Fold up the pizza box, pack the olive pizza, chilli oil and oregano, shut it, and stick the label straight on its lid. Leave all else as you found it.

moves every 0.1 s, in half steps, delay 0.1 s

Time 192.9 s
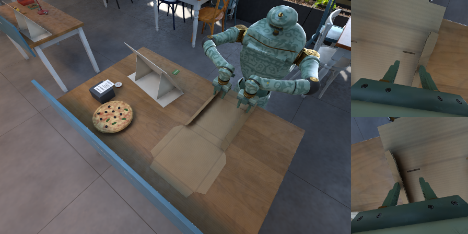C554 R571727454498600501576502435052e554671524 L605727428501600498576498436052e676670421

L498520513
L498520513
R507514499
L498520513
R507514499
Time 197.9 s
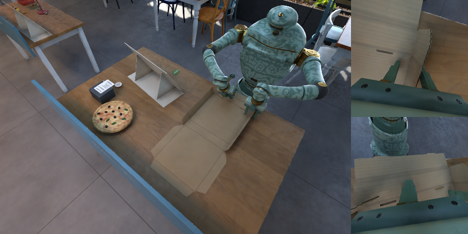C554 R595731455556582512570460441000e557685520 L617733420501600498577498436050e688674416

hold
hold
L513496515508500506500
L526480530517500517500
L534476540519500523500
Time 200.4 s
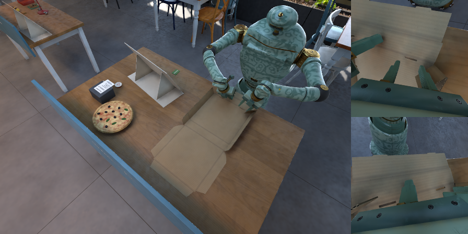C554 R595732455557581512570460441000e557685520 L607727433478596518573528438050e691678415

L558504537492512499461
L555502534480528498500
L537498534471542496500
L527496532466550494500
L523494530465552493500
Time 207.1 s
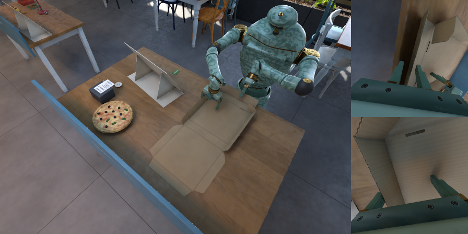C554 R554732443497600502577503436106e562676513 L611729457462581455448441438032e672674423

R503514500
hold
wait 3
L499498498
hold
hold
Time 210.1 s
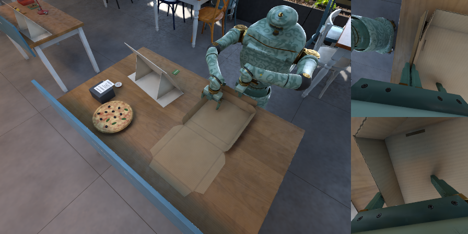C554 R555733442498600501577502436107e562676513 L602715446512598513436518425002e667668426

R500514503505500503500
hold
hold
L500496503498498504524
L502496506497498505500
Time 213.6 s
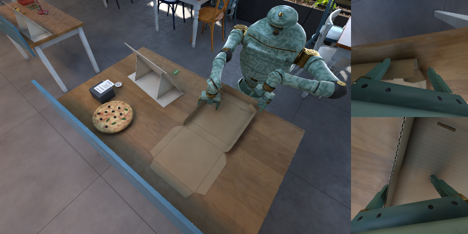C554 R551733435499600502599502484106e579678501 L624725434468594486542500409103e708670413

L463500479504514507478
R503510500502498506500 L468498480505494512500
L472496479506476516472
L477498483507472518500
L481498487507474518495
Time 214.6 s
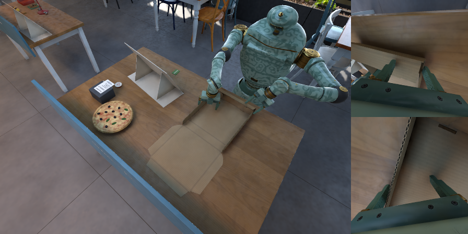C554 R550733435497600502599503483103e577678502 L615722427443582497553534423069e717680413

L493500485519472513493
L494502484520472504500
L493506485517472496495
L493506485518476484500
L490508485517480477500
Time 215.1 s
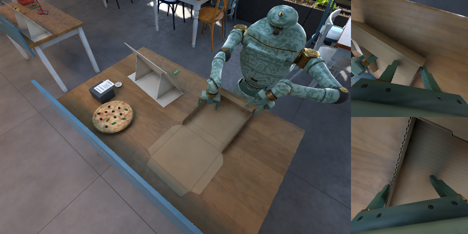C554 R550733435497600502599503483103e577678502 L613721423444582497569546445060e715679413

L491510489515486471500
L495510494514488470500
L502508499508480475500
L507506502502472480504
L510506502501468483500
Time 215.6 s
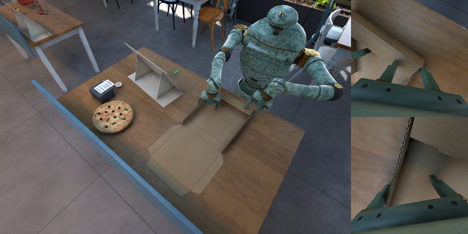C554 R550733435497600502599503483103e577678502 L613722422463593499585534460062e706674413

L510506505501466486504
L507506505502464490500
L504506507502464493500
L502506509503462495500
L502504509505462496495
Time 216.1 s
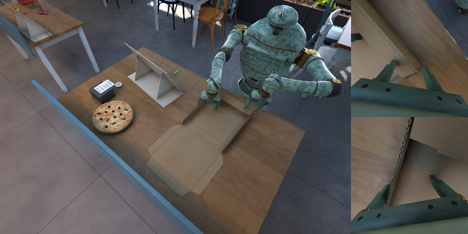C554 R550733435497600502599503484103e577678502 L615722424474596491596526494068e700667414

L501504510506464498500
L501506510506464498497
L499506508504462499500
L498504507504462499494
L494504505506462500500
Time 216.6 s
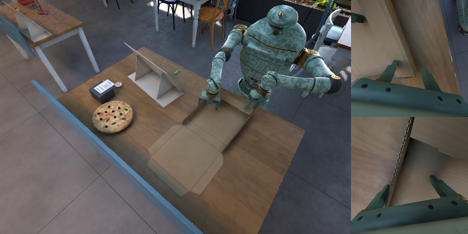C554 R550733435497600502599503484103e577678502 L614722426477597488593525525056e697663415

L493506504504462502493
L493504504503464503500
L491504505503464503491e478434524
L488502505503464503500e464374557
L493502501503466503500e455366577
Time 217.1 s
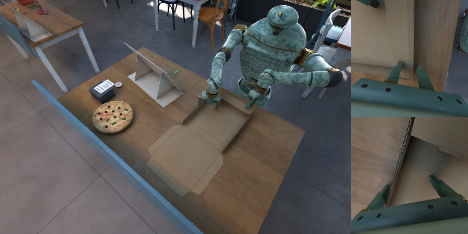C554 R551733435497600502599503484103e578678502 L612722428480596483577526558039e690646422

R502512499 L496500495500476503500e471418556
hold
hold
L500504497500500497491
hold
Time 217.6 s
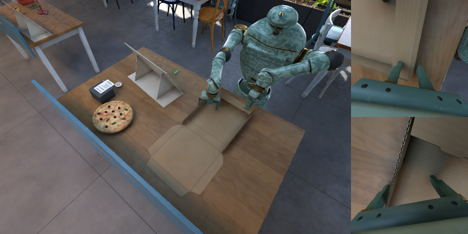C554 R551733435498600502599503484103e578678501 L611722428480596481570527566032e686636429

hold
L502504499500500500500
hold
hold
L500512497511494488500
L499518496522488479500
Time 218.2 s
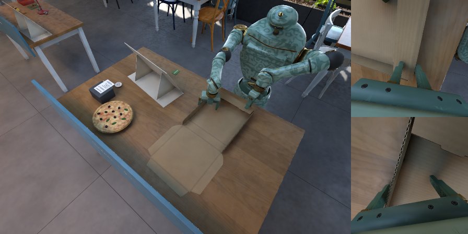C554 R551733435498600502599503484103e578678501 L611722428481597482570526567032e685637429

L499528498525486476500
L500540500523486478500
L503556500515490484500
L504566502508494491497
L504558499
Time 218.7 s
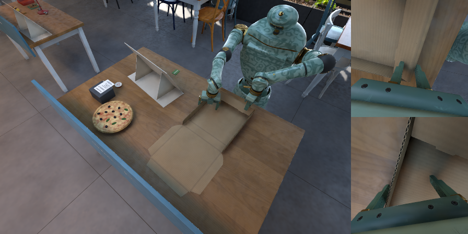C554 R551733435497600502599503483103e578678501 L611726428498600498564503577031e678644428

L501520502
hold
hold
hold
hold
L504504505504500499471
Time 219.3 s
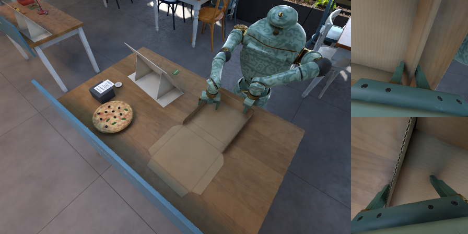C554 R551733435498600502599502484103e578678501 L611730428499600498564502577029e677645428

L505504506
L506504508
L506504508
L508504506
L508504506
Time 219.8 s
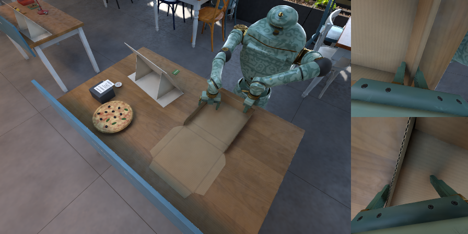C554 R551733435498600502599502485104e578678501 L611730428498600499564502577022e678644428

L509502508
hold
hold
hold
hold
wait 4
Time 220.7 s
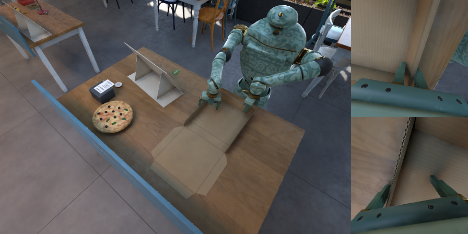C554 R551733435499600502599502485104e578678501 L612730429498600499563502577021e678644428

L507500505496502501500
L507500505490502506500
L505498503487502509500e509474511
L505498503488502510500e507470515
L504498502
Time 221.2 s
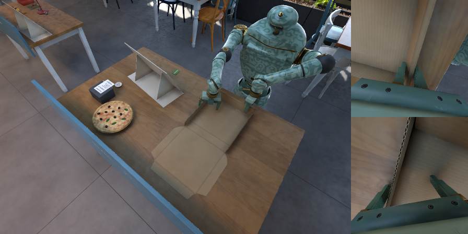C554 R552733435499600502599502485104e578678501 L612730429492599491563512577019e680641429

hold
hold
L500502497505500493500
L499504496511500488510
L498512494515500487509
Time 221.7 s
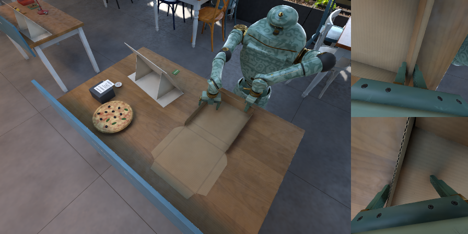C554 R551733435498600502599502485104e578678501 L612730429494600493563510577026e679640430

L497520497515500487500
L500516500
hold
L503504503502502499500
L505502506502502499473
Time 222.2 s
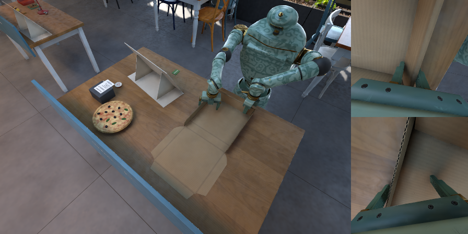C554 R551733435498600502599502485104e578678501 L612732428499600499564501577028e677644428

L505502506
L504502507
L504500507502500499500
L505500506500500500500
L504500505500500500500
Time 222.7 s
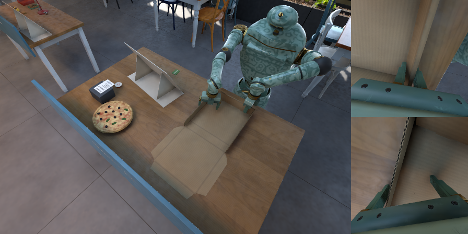C554 R551733435499600502599502485104e578678501 L612732429498600498564503577018e677643429

L504498505500500500500
hold
hold
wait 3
L501504502
L501508502505500496500
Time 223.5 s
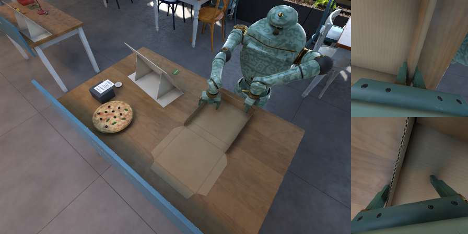C554 R551733435498600502599502485104e578678501 L613732430497600497564505577015e678643429

L503514500506500495500
L503520500
L503524500505502496500
L503528500506502495500
L503530500
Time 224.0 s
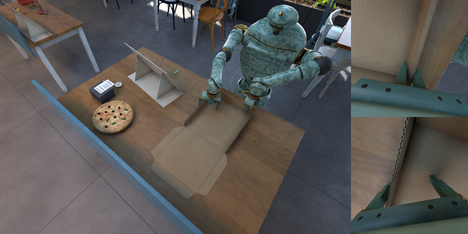C554 R551733435498600502599503484103e578678501 L613732430498600499564502577015e677644428

hold
hold
R494494500 L503516500
R496474501 L503506500500500497500
R498440501503498503500 L504502502
R503418503501496502500 L501500502
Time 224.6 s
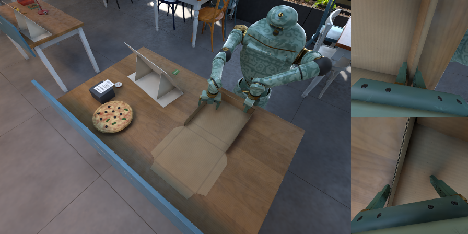C554 R551729435497600503599504484103e578675501 L613732430499600499564501577014e678644428

R513432512500486500500 L501498502
R521458522502474499500
R523470533502466499460e438486548
R539478540502452496460e437490556
R551488554500438494460
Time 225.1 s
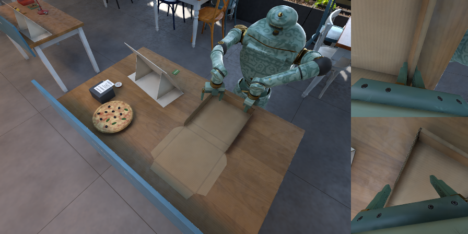C554 R554715439496600502600504502103e569670508 L612732430499600499564501577012e678644428

R555496558500430494486
R555498558502428493472
R555502556503432495500 L503500500500500500500
R550510549503438495500
R535528535503456495500
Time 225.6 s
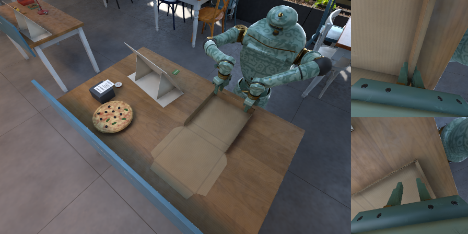C554 R568713453498600499580502561035e555672523 L613732430499600500564501577010e678644428

R520544520502478496500
R509554511500490497500
R504556505
R501554502
R503546500
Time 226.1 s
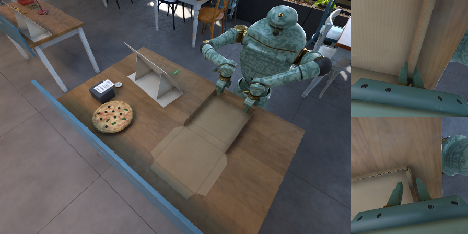C554 R573726458500600500564500577035e552683526 L613732430499600500564501577010e678644428

R501526502
R503508503500500500465
hold
hold
hold
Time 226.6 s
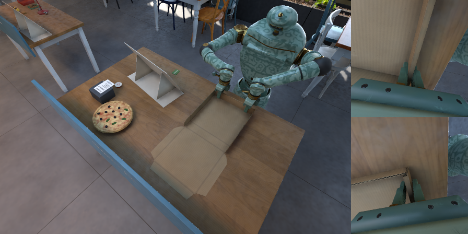C554 R574731458500600500564500577009e552686527 L613732430500600500564500577009e678644428

R501498502
L501498502
R503498503
hold
R501496502
hold
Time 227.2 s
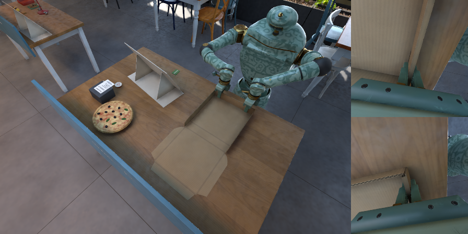C554 R574731459500600500564500577009e552686527 L613732430500600501564500577009e678644428

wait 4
L501500502
hold
hold
R501498502502500499504 L501500502497502500504
R501502502 L501504502
R500508500 L501508502
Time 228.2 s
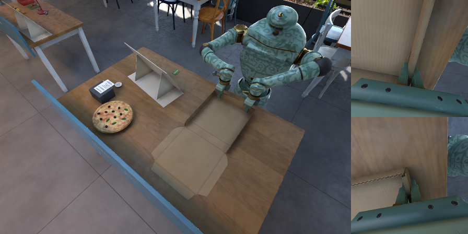C554 R574731459500600500564500577009e552686527 L613732430500600501564499577009e678644428

R500512500 L501512502
R500516500e503518500 L501518502
R500522500 L501522502
R500526500 L501526502
R500526500
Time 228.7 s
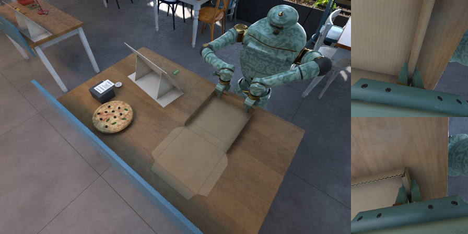C554 R574731459500600499564501577009e552687527 L613732430500600500564500577009e677644428

L501524502500502500504
R500524500503502497504
hold
R500522500
hold
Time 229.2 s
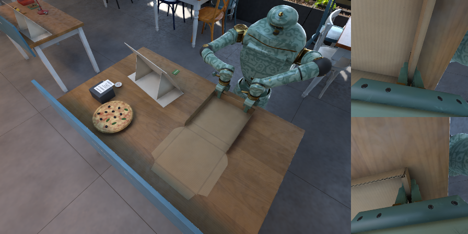C554 R574732459500600499564501577009e552688527 L613733430499600500564500577010e677645428

hold
R500518500503500500500
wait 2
R500510500504500499490 L501510502500500500490
R500504500 L501504502
R500502500 L501502502
R501502502501502502517 L501502502498502501517
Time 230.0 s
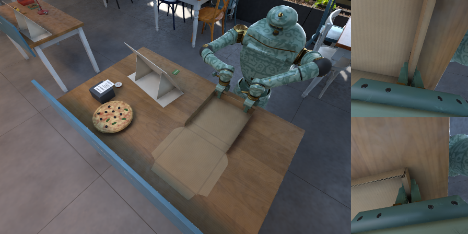C554 R574732459500600499564500577009e552688527 L613733430500600501563500577009e678645428

R501500502 L501500502
R500496500502500499500 L500498500
R500494500 L500494500
R500490503 L501488502
R501462502 L501460502
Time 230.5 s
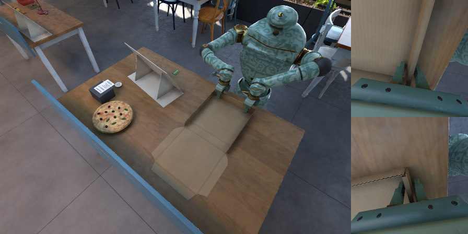C554 R574731459501600500564500577026e552687527 L613733430499600500564500577026e678644428

R501432502 L501426502
R501412502 L503406503
R498412501 L501408504
R500446500501500502500 L500444503
R501482502 L500482500
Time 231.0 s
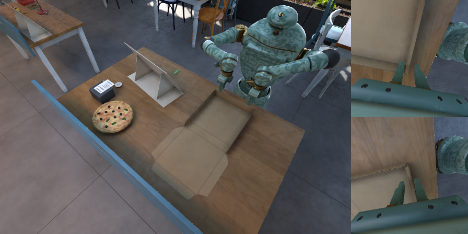C554 R574711459500600500564500577026e552672526 L613712430499600499564501577026e683634432

R500500500
hold
R504498502 L506498500500504500500
R518494500 L523494493499530498500
R534490497 L542490488500560497500
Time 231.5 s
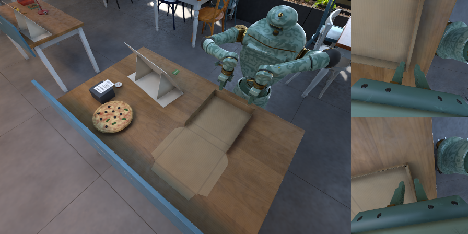C554 R575711459500600500564500577026e553671525 L615711430500600499572501570026e685635431

R543488498 L552490484502572499500
R543488498 L554490486502574499500e560532462
R543488498e513492484 L552488484500574497500
R541488499e513494484 L552488484499572498500
R541488499 L551490486500574497500
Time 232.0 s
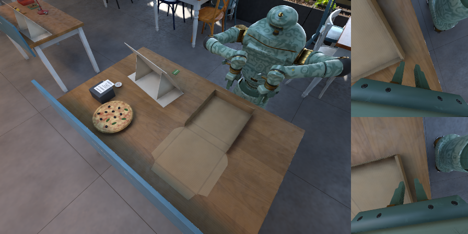C554 R587707458500600500564500577026e556668521 L629708425499600500600501507026e702642422

R541486499 L552488484500574497500
R543488498 L554488486500574497500
R541488496500500500540 L552488487502574499540
R543486498499500498540 L551488486500574500540
R543486498497500497540 L550488484498574501540
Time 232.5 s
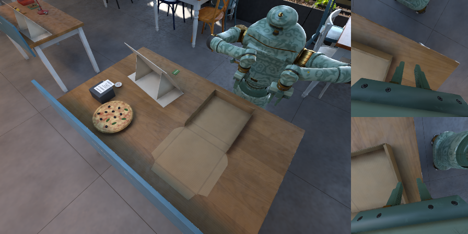C554 R599704457500600500564500577066e561663517 L644704420498600500580501440059e717649418

R543488498496500495540 L551490486498572504540
R541488496495500494533 L551490486500572506540
R541488496495500494500 L549488487500572506513
R543486498495500494500 L549488487501574507500
R543486498494500492500 L549488487499574508500
